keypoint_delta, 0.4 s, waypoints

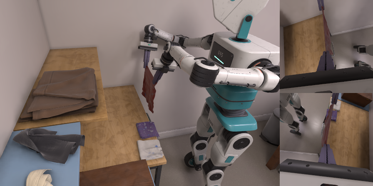R 56 551 1175, -8 91 -41, -95 -20 -24, 2. L 106 545 950, -26 92 28, 95 20 24, 2. Base. Camera 1575, 1 55 83, 100 -3 0

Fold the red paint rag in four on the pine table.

R504532503497500500505502503 L511535506504501502496500500 B500500500
